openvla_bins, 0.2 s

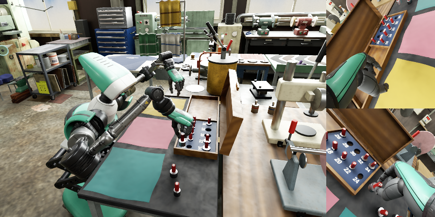R 79 108 820, 3 88 48, 100 -4 0, 2, tips 15 33 124, 17 57 125, 7 45 63, -10 42 56, -22 42 51. L 70 -92 1211, 3 88 47, -59 -36 72, 25, tips 15 -19 125, 15 -75 125, 7 -44 74, -10 -40 66, -21 -39 59. Base. Camera 606, -3 -88 -47

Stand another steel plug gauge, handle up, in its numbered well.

143 114 142 128 131 128 1 128 128 128 128 128 128 128 128 128 128 128 128 128 128 128 128 128 128 128 128 128 67 128 128 128 128 128 128 128 128 128 128 128 128 128 128 128 128 128 128
